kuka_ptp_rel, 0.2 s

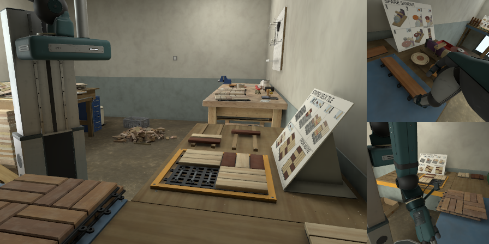R joints 97 56 129 -49 39, 32 -462 184, 35 -27 -90, -61 -79 0, 35, tips 15 12 124, 15 81 126, 6 44 74. Torso joints 918. Base. Camera 1131 -416 366, -68 70 -22, 72 69 0

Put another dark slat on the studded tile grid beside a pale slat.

PTP_REL {A1 0.07, A2 -0.03, A3 0.06, A4 -0.03, A5 0.03}
GRIP(35.0)
SET_base({forward 30.2, left 0.7, turn_left 2.94})
